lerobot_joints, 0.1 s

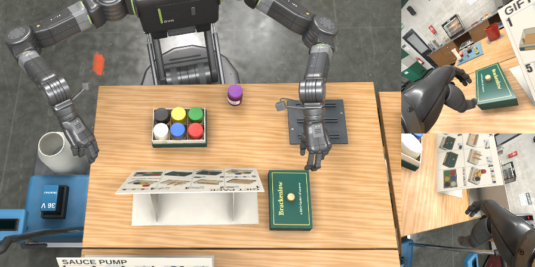R joints 104 71 -75 102 81 -67 -17, 557 -376 168, 28 -31 -91, 76 65 1, 60, tips 15 9 125, 24 84 125, 6 84 125, -10 41 66, -21 39 59. L joints 84 48 -54 82 54 -62 35, 699 312 148, 30 -14 -95, -95 -8 -29, 42, tips 15 -18 125, 24 -75 125, 6 -75 125, -10 -40 66, -21 -39 60. Torso joints 186. Base. Camera 1119 -21 1530, -38 1 -93, 16 99 -5
{"right_j1.pos": 103.8, "right_j2.pos": 71.4, "right_j3.pos": -74.9, "right_j4.pos": 102.1, "right_j5.pos": 80.9, "right_j6.pos": -67.1, "right_j7.pos": -16.6, "right_grip.pos": 62, "right_thumb_x.pos": 14.7, "right_thumb_y.pos": 9.0, "right_thumb_z.pos": 124.6, "right_index_x.pos": 24.1, "right_index_y.pos": 83.6, "right_index_z.pos": 125.5, "right_middle_x.pos": 6.2, "right_middle_y.pos": 84.3, "right_middle_z.pos": 125.4, "right_ring_x.pos": -10.2, "right_ring_y.pos": 40.6, "right_ring_z.pos": 65.7, "right_little_x.pos": -21.3, "right_little_y.pos": 39.4, "right_little_z.pos": 59.2, "left_j1.pos": 84.0, "left_j2.pos": 48.2, "left_j3.pos": -53.6, "left_j4.pos": 81.6, "left_j5.pos": 54.2, "left_j6.pos": -62.3, "left_j7.pos": 35.1, "left_grip.pos": 44, "left_thumb_x.pos": 15.0, "left_thumb_y.pos": -18.3, "left_thumb_z.pos": 124.5, "left_index_x.pos": 23.6, "left_index_y.pos": -75.0, "left_index_z.pos": 125.5, "left_middle_x.pos": 6.5, "left_middle_y.pos": -75.3, "left_middle_z.pos": 125.2, "left_ring_x.pos": -9.7, "left_ring_y.pos": -40.2, "left_ring_z.pos": 66.2, "left_little_x.pos": -21.4, "left_little_y.pos": -39.4, "left_little_z.pos": 60.0, "t1.pos": 185.6, "forward.pos": 0.0, "left.pos": 0.0, "turn_left.pos": 0.0}

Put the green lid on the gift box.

{"right_j1.pos": 105.0, "right_j2.pos": 73.2, "right_j3.pos": -76.5, "right_j4.pos": 101.5, "right_j5.pos": 79.6, "right_j6.pos": -65.3, "right_j7.pos": -21.3, "right_grip.pos": 63, "right_thumb_x.pos": 14.8, "right_thumb_y.pos": 9.1, "right_thumb_z.pos": 124.6, "right_index_x.pos": 24.1, "right_index_y.pos": 83.8, "right_index_z.pos": 125.5, "right_middle_x.pos": 6.2, "right_middle_y.pos": 84.5, "right_middle_z.pos": 125.4, "right_ring_x.pos": -10.3, "right_ring_y.pos": 40.5, "right_ring_z.pos": 65.7, "right_little_x.pos": -21.6, "right_little_y.pos": 39.4, "right_little_z.pos": 58.6, "left_j1.pos": 84.7, "left_j2.pos": 44.0, "left_j3.pos": -53.6, "left_j4.pos": 78.4, "left_j5.pos": 48.8, "left_j6.pos": -64.8, "left_j7.pos": 45.6, "left_grip.pos": 44, "left_thumb_x.pos": 14.9, "left_thumb_y.pos": -18.0, "left_thumb_z.pos": 124.5, "left_index_x.pos": 23.6, "left_index_y.pos": -74.4, "left_index_z.pos": 125.7, "left_middle_x.pos": 6.4, "left_middle_y.pos": -75.0, "left_middle_z.pos": 125.3, "left_ring_x.pos": -10.0, "left_ring_y.pos": -40.2, "left_ring_z.pos": 66.6, "left_little_x.pos": -21.2, "left_little_y.pos": -39.4, "left_little_z.pos": 60.1, "t1.pos": 184.9, "forward.pos": 0.2, "left.pos": 0.0, "turn_left.pos": 0.0}
